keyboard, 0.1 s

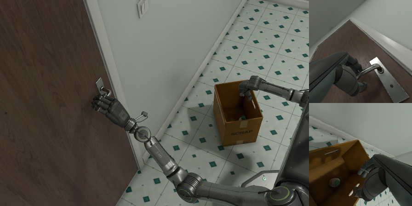R 447 1758 1342, 26 96 -6, -41 17 89, 42, tips 18 26 148, 25 86 149, 5 86 149, -15 87 145, -33 89 130. L -370 1130 886, -86 9 50, 8 100 -4, 30, tips 18 -32 148, 25 -79 149, 5 -80 149, -15 -80 145, -33 -83 130. Camera 2151, -8 79 60, 99 10 0

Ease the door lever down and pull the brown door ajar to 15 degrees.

L> x1
